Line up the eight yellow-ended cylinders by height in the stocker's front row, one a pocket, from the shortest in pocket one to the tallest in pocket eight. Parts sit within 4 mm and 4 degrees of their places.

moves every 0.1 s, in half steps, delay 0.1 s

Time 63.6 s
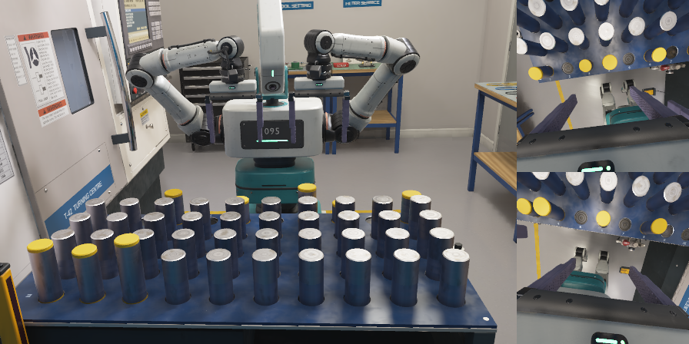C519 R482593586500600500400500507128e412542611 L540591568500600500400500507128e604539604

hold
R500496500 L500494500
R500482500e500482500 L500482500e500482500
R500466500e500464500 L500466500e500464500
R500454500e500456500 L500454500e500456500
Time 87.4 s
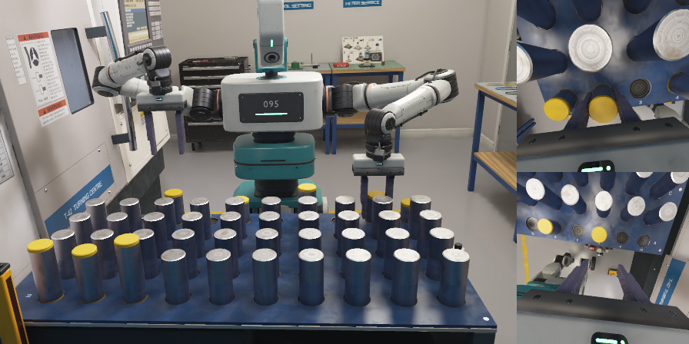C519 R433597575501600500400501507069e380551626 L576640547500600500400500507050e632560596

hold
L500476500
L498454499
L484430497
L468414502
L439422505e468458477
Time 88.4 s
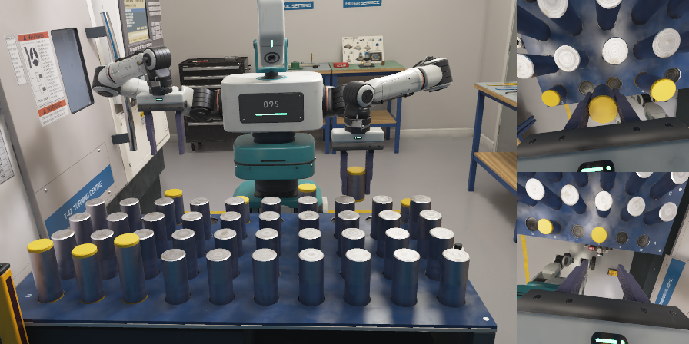C519 R432597575500600500400500507069e380551626 L558622549500600500400500507050e620549588

L473530504e486504485
L493534502e497512491
L500524500e501510496
L499508502e502504501
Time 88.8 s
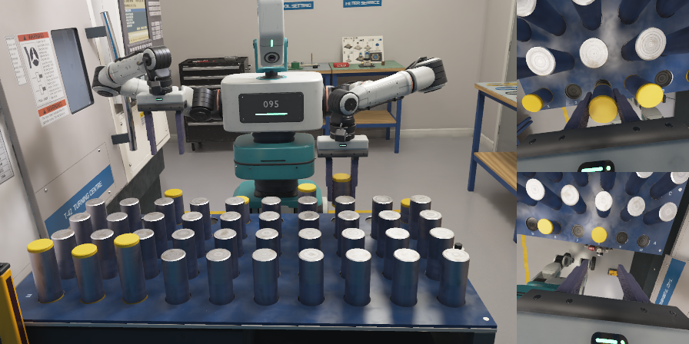C519 R433597575500600500400500507069e380551626 L553629549500600500400500507050e619551585

L499496502
hold
hold
hold
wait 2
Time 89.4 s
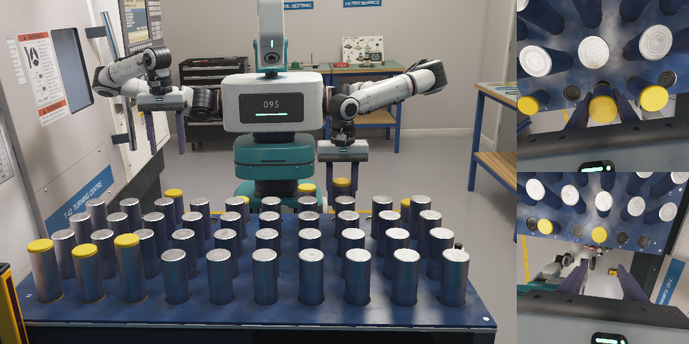C519 R433597575500600500400500507069e380551626 L553630549500600500400500507050e618552585

hold
L499492502
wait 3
L497510501
L498530499
L499536502
L500526500
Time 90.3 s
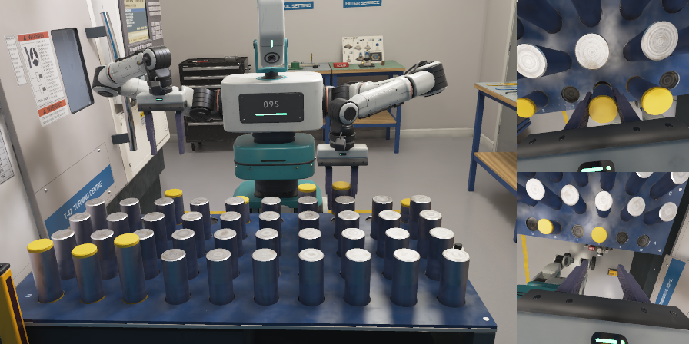C519 R433597575500600500400500507069e380551626 L553636549500600500400500507050e618554583

L499514502
L499506502e497502497
L499500502e498496499
Le498498499
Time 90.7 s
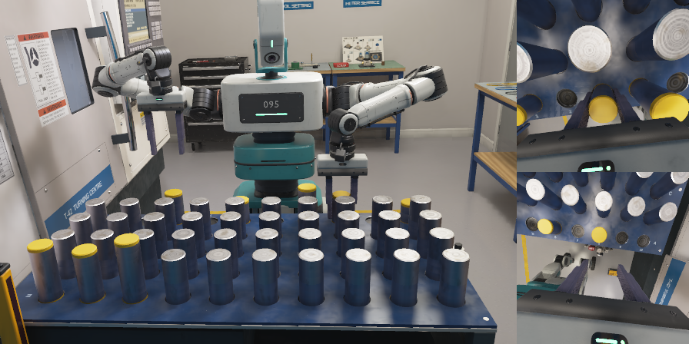C519 R433597575500600500400500507069e380551626 L553640549500600500400500507050e618555583

hold
hold
L499500502499500502520
L499498502
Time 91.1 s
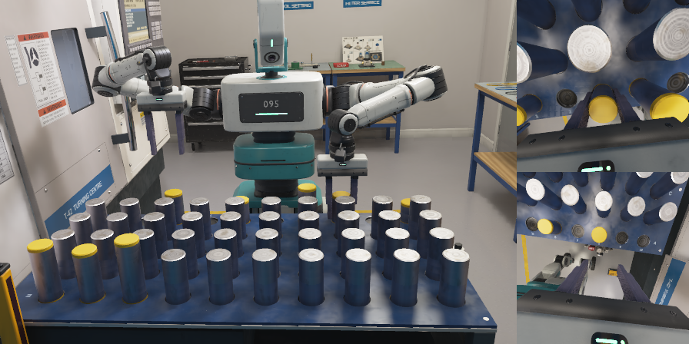C519 R433597575501600500400501507069e380551626 L553640549500600500400500507050e618556583

hold
hold
hold
L500498500
L500480500
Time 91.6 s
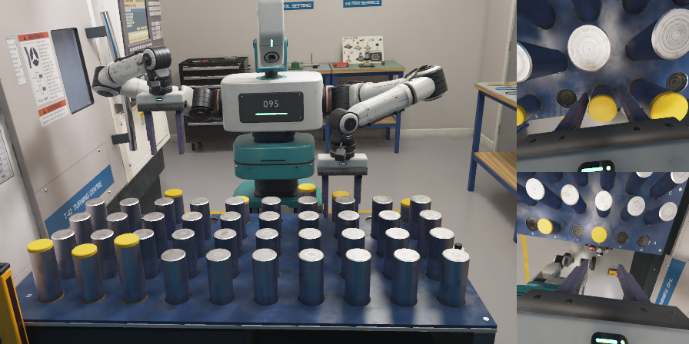C519 R433597575501600500400501507069e380551626 L553640549499600500400499507070e619556583

L500456500e497478508
L500430500e499466515
L498410499
L494398500
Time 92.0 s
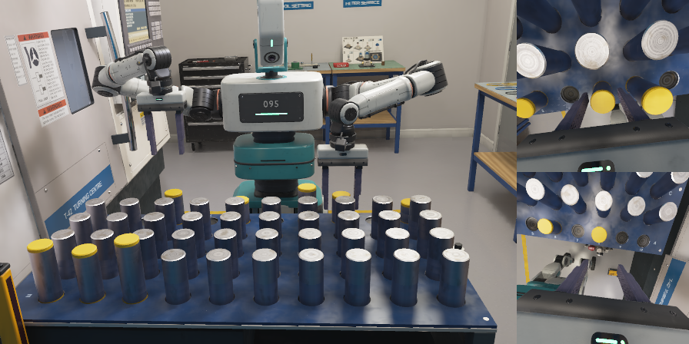C519 R433597575501600500400501507069e380551626 L553628549499600500400499507070e619550586

L489398502501500498500
L478408503
L468422502e467460497
L453444503e457462490
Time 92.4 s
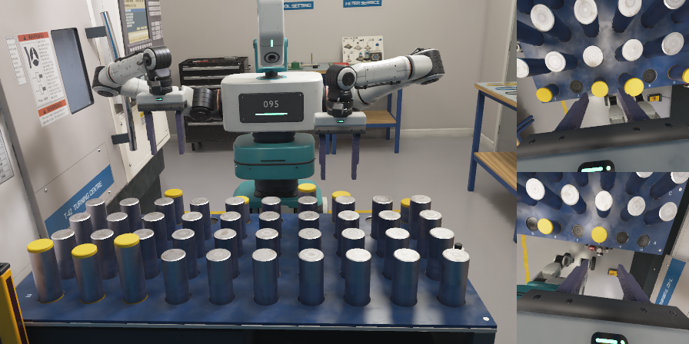C519 R433597576500600500400500507069e380551626 L549607549499600500400499507070e614542586

L437466504e449470483
L426494507e443482475
L426516507e444492473
L448536504e463502477
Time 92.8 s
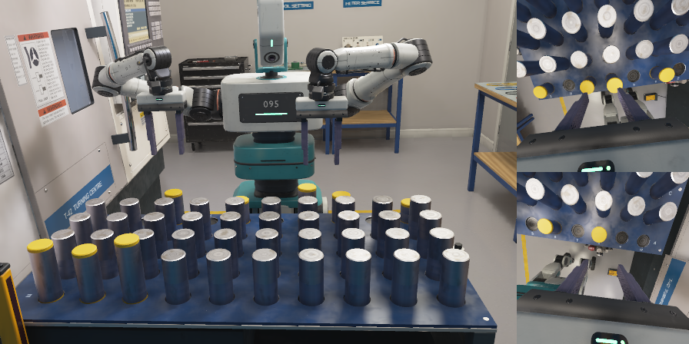C519 R433597576500600500400500507069e380551626 L535602551500600500400500507070e602537581

L474548502e484512484
L491544501
L498532499
L500518500
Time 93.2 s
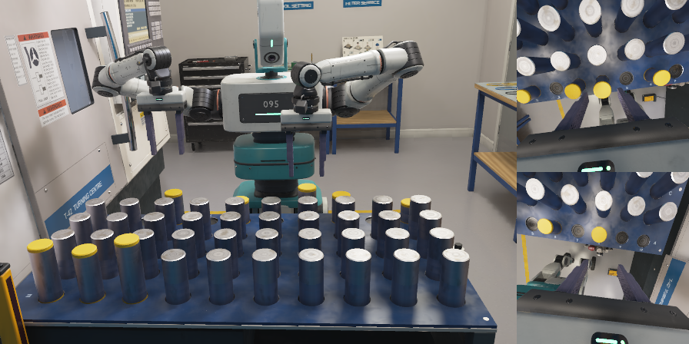C519 R433597575500600500400500507069e380551626 L530611551500600500400500507070e599539579

hold
hold
hold
L500526500
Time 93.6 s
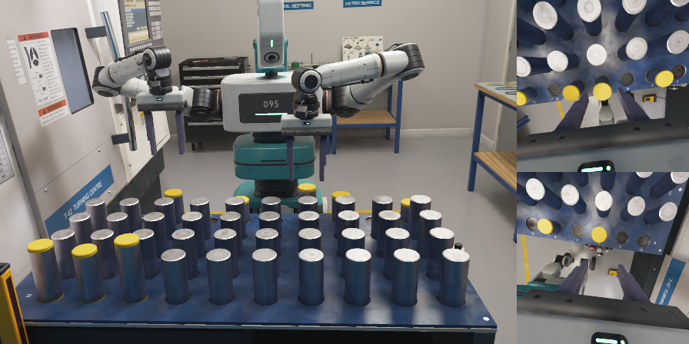C519 R433597575501600500400501507069e380551626 L530612551500600500400500507070e600540578

L502554501
L502574501
L500578500e499526485
L500566500e496520488
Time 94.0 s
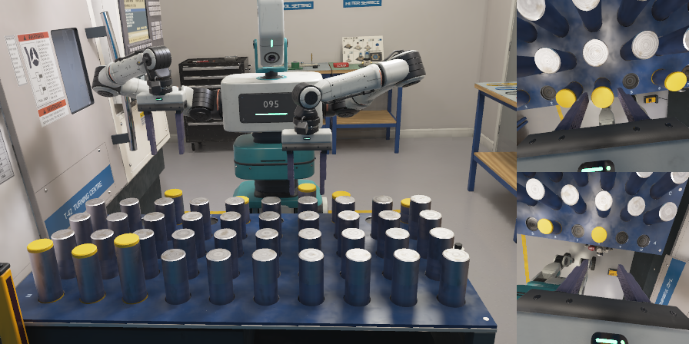C519 R433597575500600500400501507069e380551626 L530627551500600500400500507070e600545575

L500548500500500500466
L500528500
L500512500
hold
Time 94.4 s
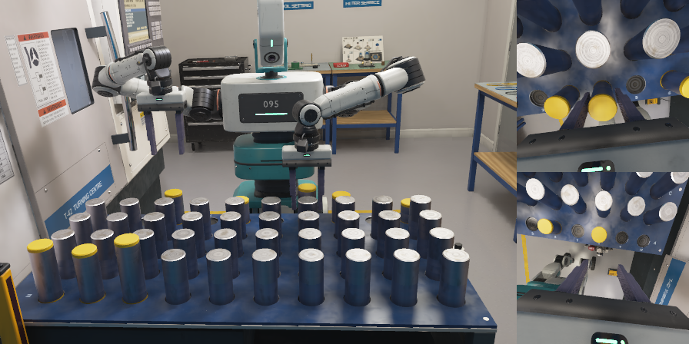C519 R433597575501600500400501507069e380551626 L530634551500600500400500507050e599548574

hold
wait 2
L498480499
L496458501
L484430499
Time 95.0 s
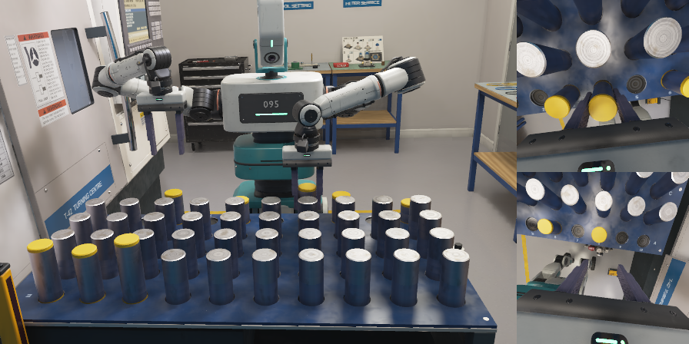C519 R433598575500600500400500507069e380551626 L530632551500600501400500507050e599547574

L468416502
L439416505e451462500
L418432504e430466493
L413458507e425478490
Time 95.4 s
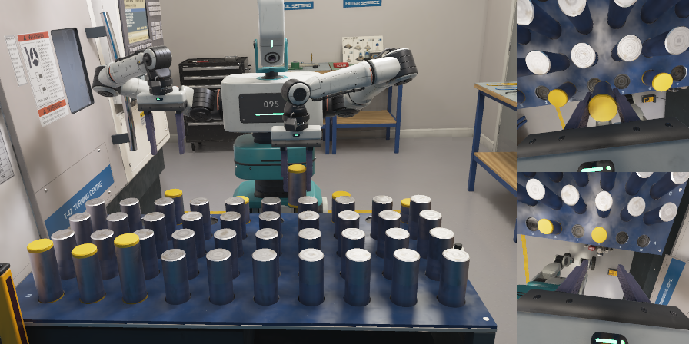C519 R433597575500600500400500507069e380551626 L518617552500600501400500507050e589541574

L424482506e434490490
L451508502e456502492
L477526501e480510491
L494532500e494514492
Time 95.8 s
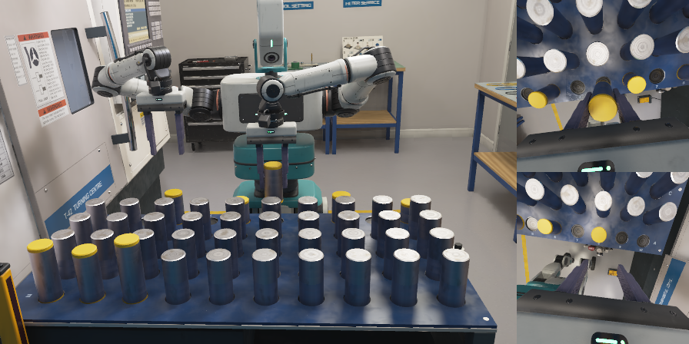C519 R432597575501600500400501507069e380551626 L507620553500600501400500507050e579541571

L499522502e499510496
L499506502e500502500
L499494502e500498500
Le501494503
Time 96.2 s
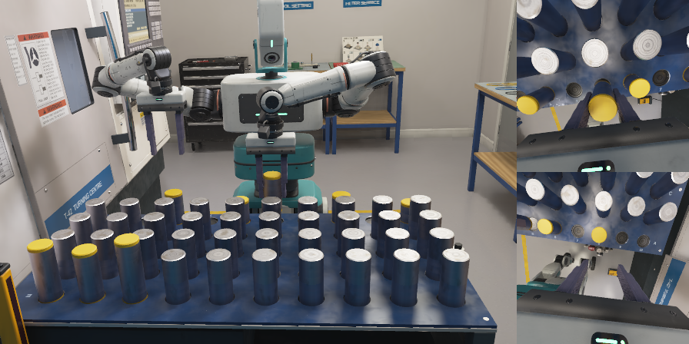C519 R433597575501600500400501507069e380551626 L506624553500600500400500507050e578543570

hold
hold
L501508503
L501526503
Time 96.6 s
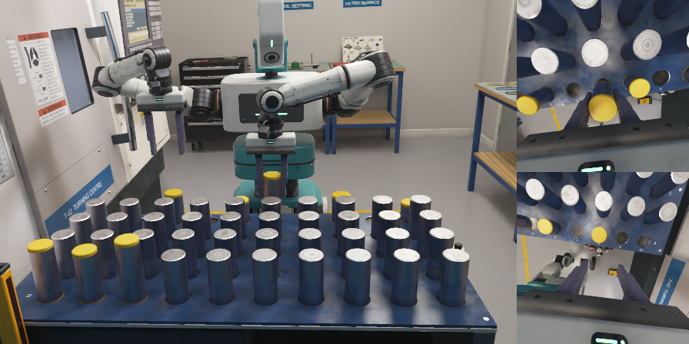C519 R433597575501600500400501507069e380551626 L506625553499600500400499507050e578544570

L501530503
L500520500
L499512502
L499506502
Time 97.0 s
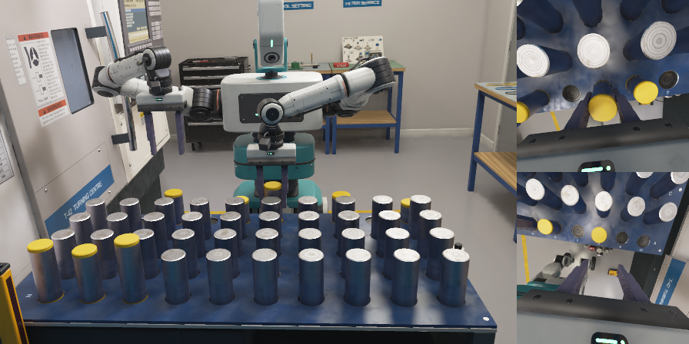C519 R433597575501600500400501507069e380551626 L507633553500600500400500507050e578547569

hold
hold
hold
L501500503499500502520
L501498503
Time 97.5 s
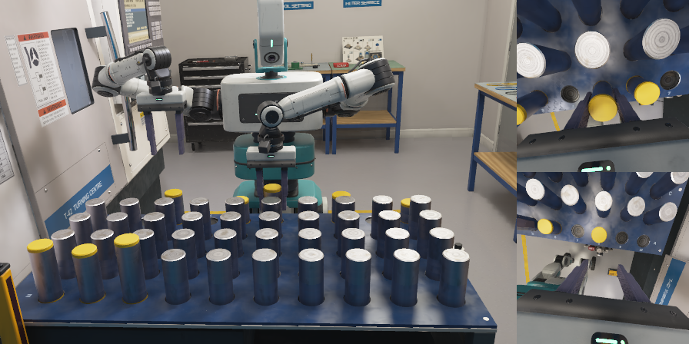C519 R433597575501600500400501507069e380551626 L506634553499600500400499507050e578547568

L500498500500500500500
hold
L501502503
L501498503
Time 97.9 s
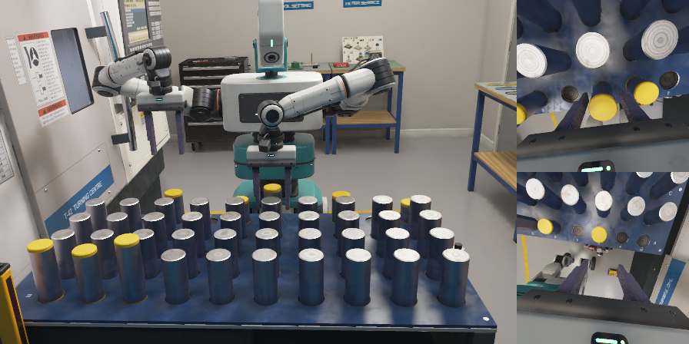C519 R433597575501600500400501507069e380551626 L506633553499600500400499507070e578547568

L502478501e500484506
L500454500
L500428500
L498408499
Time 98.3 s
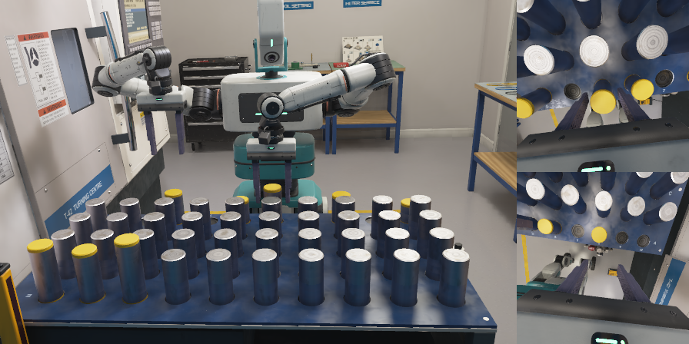C519 R433597575501600500400501507069e380551626 L506624553499600500400499507070e579543571

L494398500
L485398501e482460521
L473416504e468464519
L461442504
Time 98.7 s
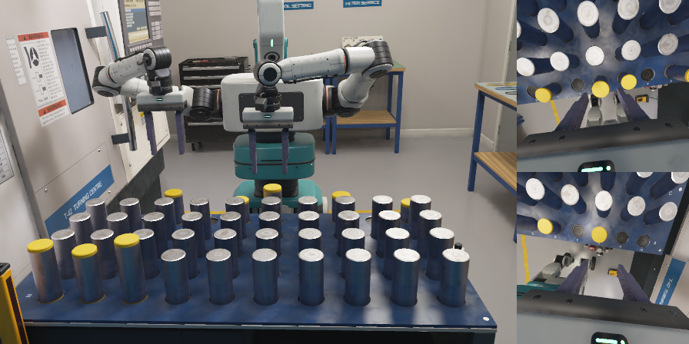C519 R433597576500600500400500507069e380551626 L503603553499600500400499507070e576535575

L448480504
L438516502
L431546504
L431564504
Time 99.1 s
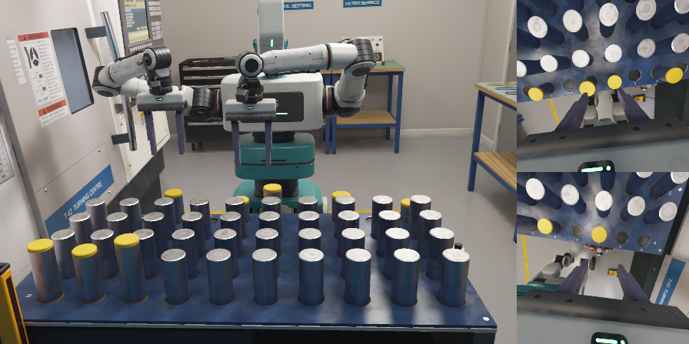C519 R433597575500600500400500507069e380551626 L490604554500600500400500507070e563536574

L451572502
L475572500e478526490
L492556499e494516494
L500538500
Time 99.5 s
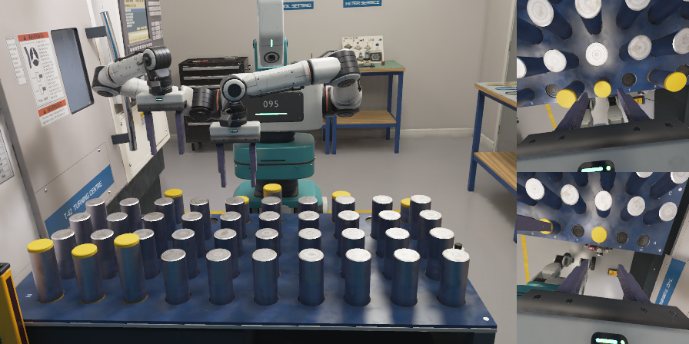C519 R433597575500600500400500507069e380551626 L483619554500600500400500507070e556542572

L500518500
L500506500
hold
hold
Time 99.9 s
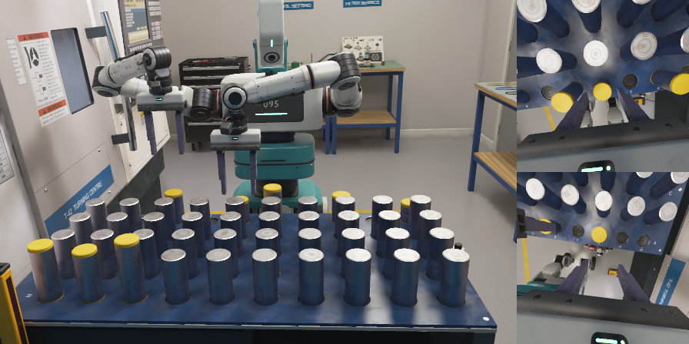C519 R433597575501600500400501507069e380551626 L483621554499600500400499507070e556543571

L500522500
L500546500
L500564500
L500568500
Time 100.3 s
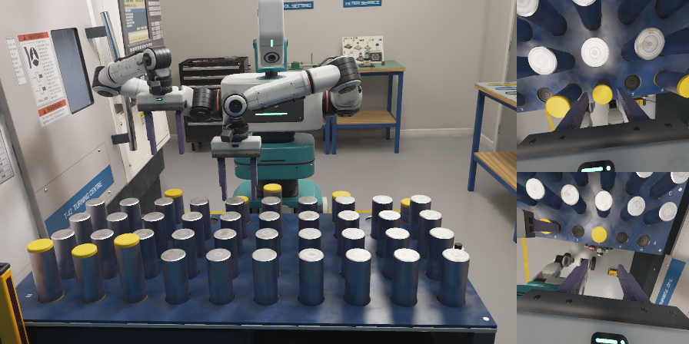C519 R433597575501600500400501507069e380551626 L483630554500600500400500507070e556547570

L500556500
L500540500500500500466
L499524502
L500512500
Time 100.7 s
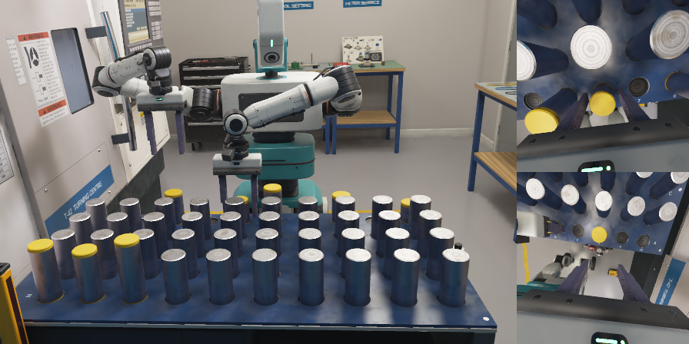C519 R433597575501600500400501507069e380551626 L483639554500600500400500507061e555552568

hold
L498502499
hold
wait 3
L498480499
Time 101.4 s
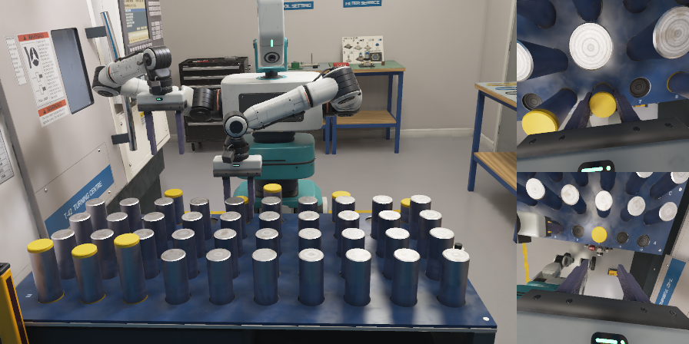C519 R433597576500600500400501507069e380551626 L483640554500600500400500507050e554552568

L498456499e505472510
L499420497
L504392499
L508384501
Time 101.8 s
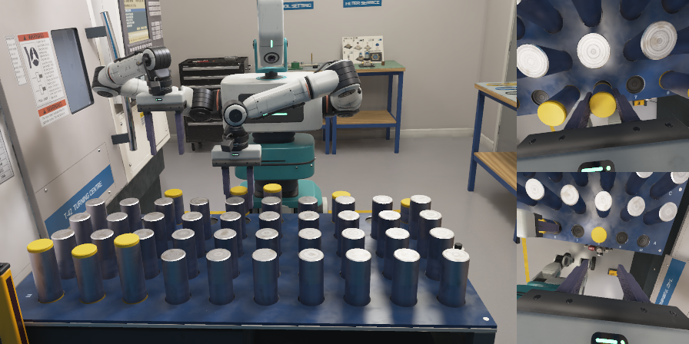C519 R432597575501600500400501507069e380551626 L484626554500600500400500507050e556545570

L515390499
L526404498
L537418498
L552440496e547470512
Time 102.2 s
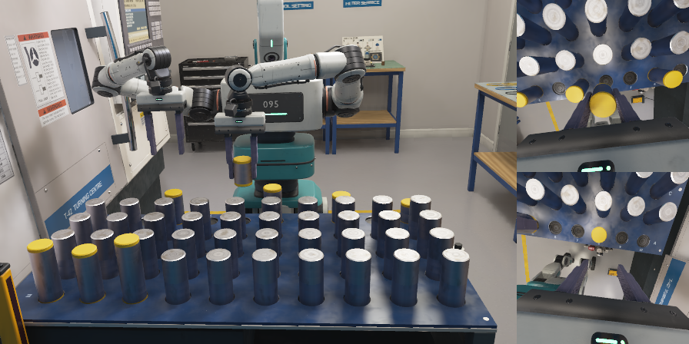C519 R432597575501600500400501507069e380551626 L489606554499600500400499507050e562537574

L563458496e558476511
L580476495e575488508
L595488494e588496508
L606492493e595500513
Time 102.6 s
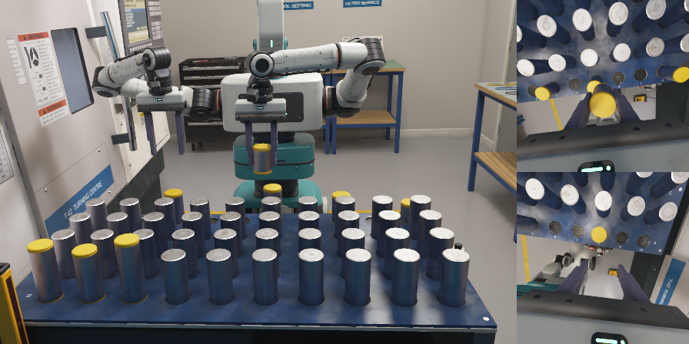C519 R432597575501600500400501507069e380551626 L506601552499600500400499507050e578535575

L608494494e595504517
L608494494e594508523
L606494493e590512528
L606494493e587516531
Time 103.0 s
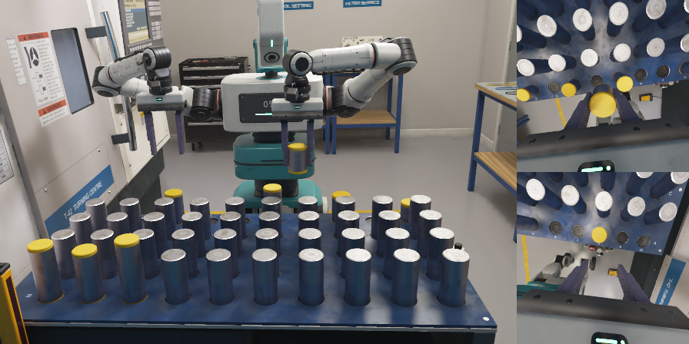C519 R433597575501600500400501507069e380551626 L530602551499600500400499507050e599537580

L606496491e583520536
L608502494e580526539
R501500498 L606510493e573530539
R504502482496500501500 L599516493e567532539
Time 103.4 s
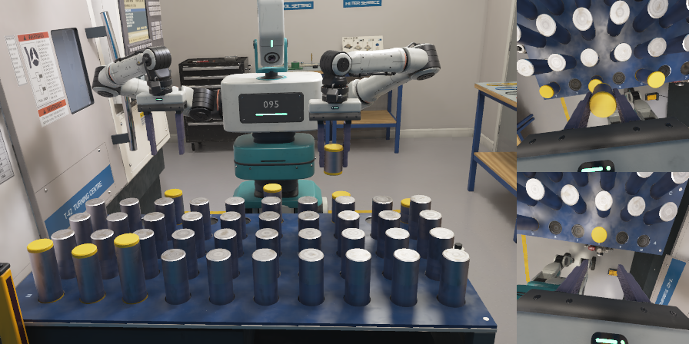C519 R433597575501600500400501507069e380551625 L553604549499600500400499507050e617543589

R506508464489500501500 L590522495e557534536
R511514442485500501500 L577530496e546532532
R515520431482500502500 L563536496e537530527
R513530435483500501500 L547544497e529530520
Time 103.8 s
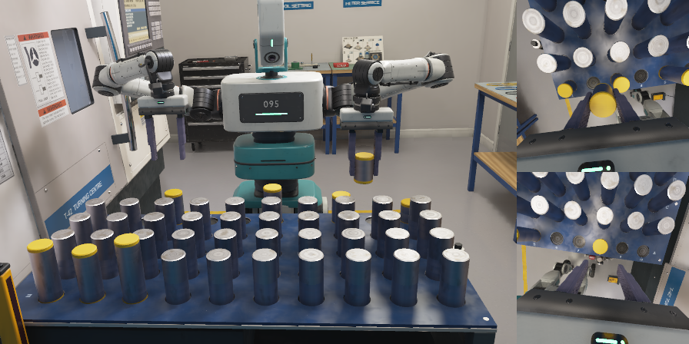C519 R435600564499600490400500507069e382550621 L571612548499600500400499507050e629551596

R510542446485500499500 L537552498e522526516
R504554470489500501500 L521558501e516524510
R502556488 L511558499e510526501
R501544498 L502546501e505518497
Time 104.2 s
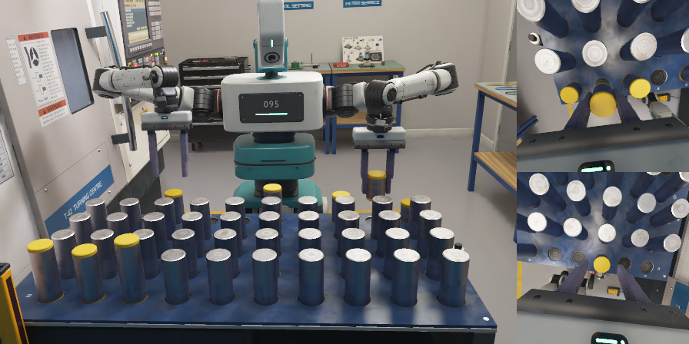C519 R437611556499599483400500507069e383552618 L576626548500600500400499507050e632557598

R499528502 L500528500e501508498
R499514504 L497508501e500500500
Le500498500
hold
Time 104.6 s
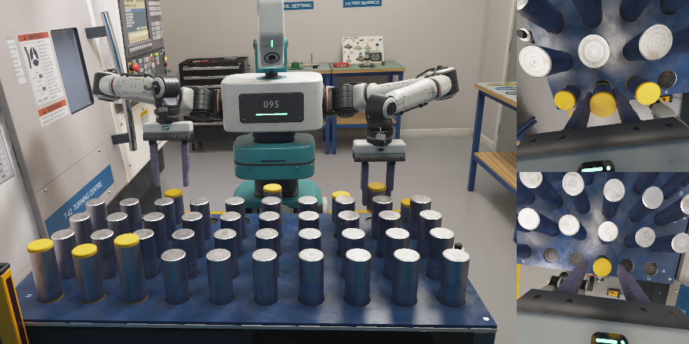C519 R437615556499598483400500507069e382554618 L576630548499600500400499507050e633558598

hold
L499512502
L499530502
L499532502
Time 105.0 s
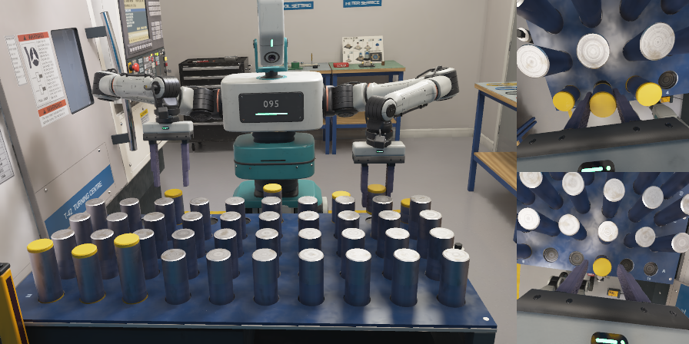C519 R437615556499599483400500507069e382554618 L576634548500600500400499507050e633560597

L500524500
L499514502
L499508502
hold
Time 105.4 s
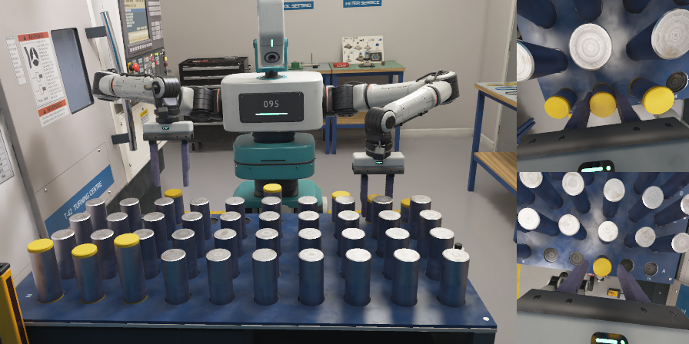C519 R437615556499599483400500507069e382554618 L576640548500600500400500507050e633562597

L497496501
hold
hold
R498526499 L500500500499500502520
R498556499 L500498500
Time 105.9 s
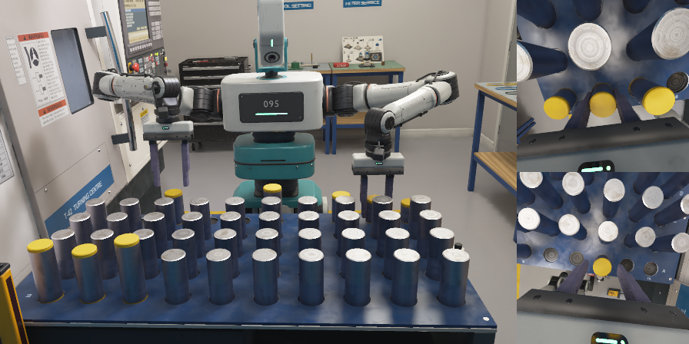C519 R437617556499599483400500507069e382554618 L576640548500600500400500507050e633562597

R498576499 L500498500500500500500
R500578500
R499566502
R500548500498500499466 L499498502
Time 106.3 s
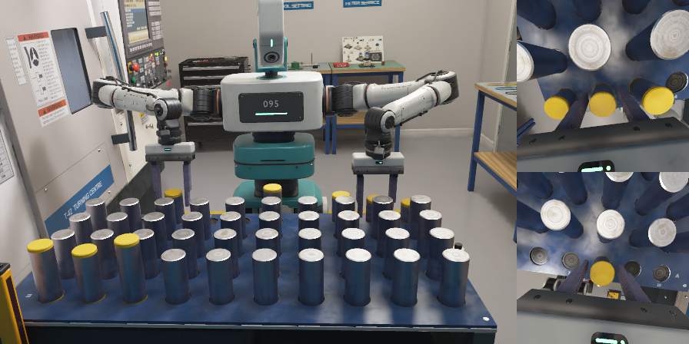C519 R437633556499599483400500507069e381560617 L576639548500600500400500507070e633562597

R500528500 L499480502
R500512500 L500458500
L502432501e501474511
R500500500e502492501 L504414501e498468512
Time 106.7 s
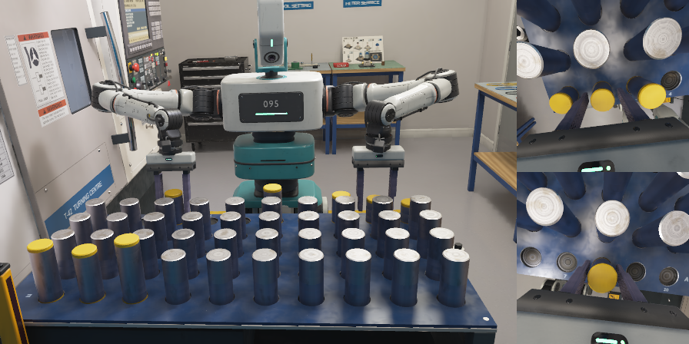C519 R437637556499598482400500507049e381562616 L576631548499600500400499507070e633559598

L509404503e499470515
L516402508e501474515
L528410511e506480521
L537422517
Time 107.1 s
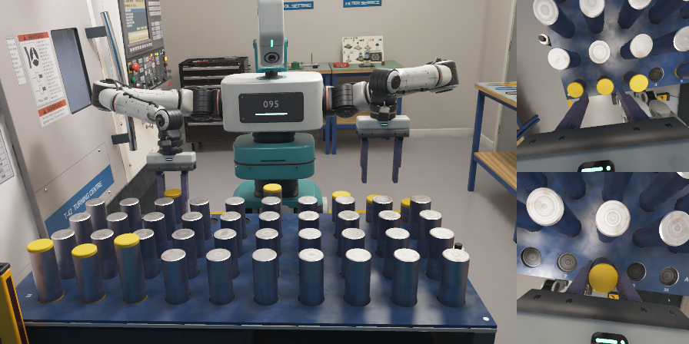C519 R437637556499598482400500507050e381561616 L580610549499600500400499507070e634553602

L544438519
L548452520
L540466518
L526478511
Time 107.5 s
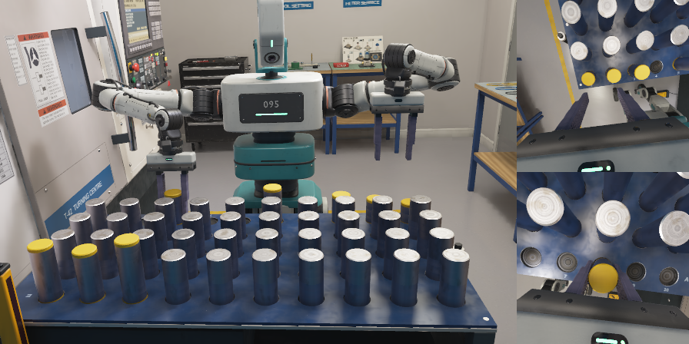C519 R437637556499598482400500507050e381561616 L590599554499600500400499507070e637554608

L513490504
hold
hold
hold
hold
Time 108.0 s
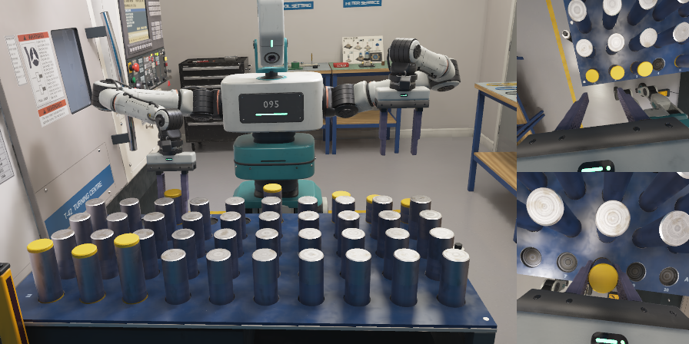C519 R437637556499598482400500507050e381561616 L591597554499600500400499507070e637554609

hold
L498500499
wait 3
R500478500
R502456501
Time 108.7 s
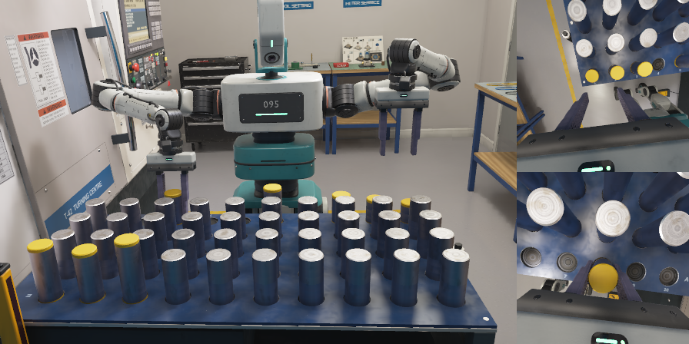C519 R437637556499599483400500507050e381561617 L591598554500600500400500507070e637554609

R511432498
R526414498500498500500
R550416496500496500500
R570426494498494499500e539452460 L502502501
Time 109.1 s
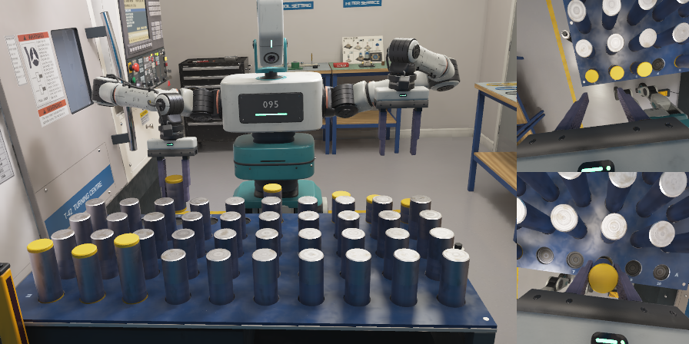C519 R442622556500599484400501506050e384555614 L591597554500600500400500507070e637554608

R587436493497492501500e548448451
R596438492498492499500e560448446
R601444494500492500500e567450446
R601448494498492499500e572456450
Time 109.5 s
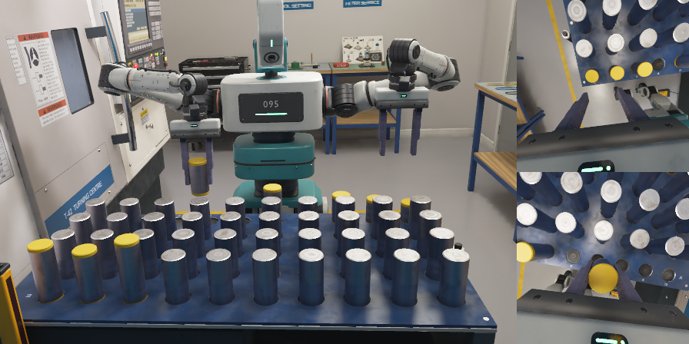C519 R462611554500599484400500500050e396544602 L591598554500600500400500507070e637554609

R603452495498492499500e575460453
R604454493498492499500e577464458
R606458493499492497500e582466462
R606460493499492497500e585472467
